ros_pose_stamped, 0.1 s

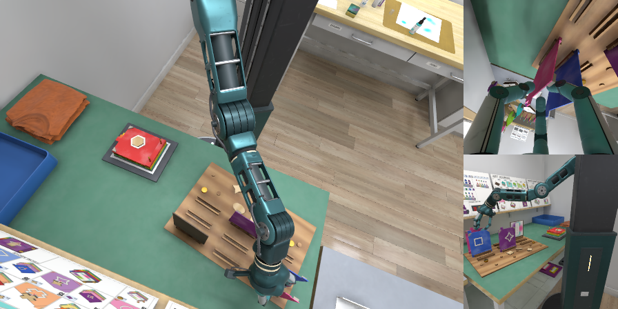R 7 651 161, -32 33 -88, -72 -70 0, 24, tips 0 -20 152, 18 10 153, -18 10 153. Base. Camera 215 558 863, -25 -39 -89, -95 26 15
pose: {position: {x: 0.0074, y: 0.6509, z: 0.1612}, orientation: {x: -0.894, y: 0.379, z: 0.221, w: 0.094}}
gripper: {position: 0.0243}
thumb: {thumb_x: 0.0000, thumb_y: -0.0202, thumb_z: 0.1525}
index: {index_x: 0.0179, index_y: 0.0103, index_z: 0.1527}
middle: {middle_x: -0.0177, middle_y: 0.0102, middle_z: 0.1529}
base: {forward: 0.0000, left: 0.0000, turn_left: 0.000}

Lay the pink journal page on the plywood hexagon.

pose: {position: {x: 0.0083, y: 0.6522, z: 0.1498}, orientation: {x: -0.893, y: 0.379, z: 0.221, w: 0.094}}
gripper: {position: 0.0147}
thumb: {thumb_x: 0.0000, thumb_y: -0.0152, thumb_z: 0.1525}
index: {index_x: 0.0130, index_y: 0.0074, index_z: 0.1527}
middle: {middle_x: -0.0129, middle_y: 0.0073, middle_z: 0.1529}
base: {forward: 0.0003, left: 0.0000, turn_left: 0.000}
